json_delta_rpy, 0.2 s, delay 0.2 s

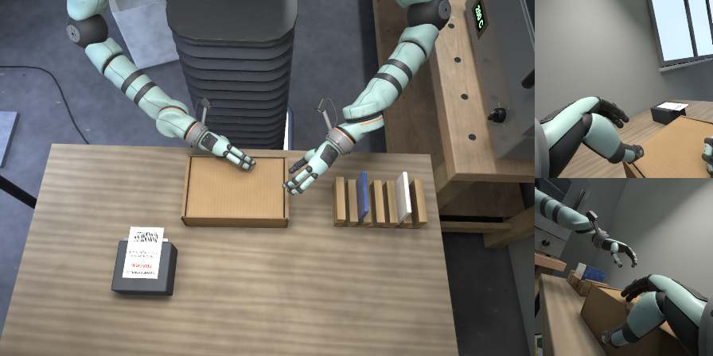R 387 44 63, 12 75 -65, 67 42 62, 61, tips 13 3 104, 18 75 105, 4 76 106. L 478 153 161, 20 -68 -71, -88 19 -43, 41, tips 13 -12 104, 18 -66 105, 3 -66 105. Camera 822 108 977, -39 -1 -92, -4 100 1

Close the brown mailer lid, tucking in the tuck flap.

{"right": {"position": {"x": 0.0, "y": -5.8, "z": 34.7}, "rotation": {"roll": 0.0, "pitch": -0.7, "yaw": -1.1}, "grip": 0.50, "thumb": {"thumb_x": 0.1, "thumb_y": 0.6, "thumb_z": 0.1}, "index": {"index_x": 0.0, "index_y": -1.1, "index_z": 0.1}, "middle": {"middle_x": 0.0, "middle_y": -1.7, "middle_z": 0.0}}, "left": {"position": {"x": 1.1, "y": -2.3, "z": 0.0}, "rotation": {"roll": 1.6, "pitch": 2.1, "yaw": 1.8}, "grip": 0.35, "thumb": {"thumb_x": 0.3, "thumb_y": -2.2, "thumb_z": 0.0}, "index": {"index_x": 0.0, "index_y": 3.0, "index_z": 0.0}, "middle": {"middle_x": 0.0, "middle_y": 2.3, "middle_z": 0.0}}}
